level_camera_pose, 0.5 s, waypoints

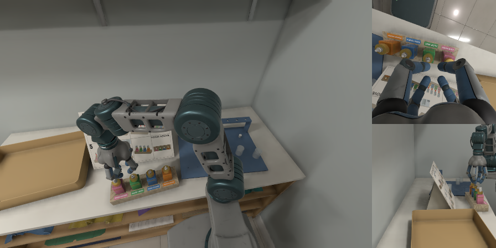R -247 544 306, 0 100 0, -96 0 29, 32, tips 0 -25 157, 25 0 157, 0 26 158, -25 0 157. Base. Camera 718, 0 70 72, 100 0 0
R438636326500600500404500529032t500500500i500500500m500500500r500500500 B500500500

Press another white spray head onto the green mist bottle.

R467641344500600500405500531032t500501500
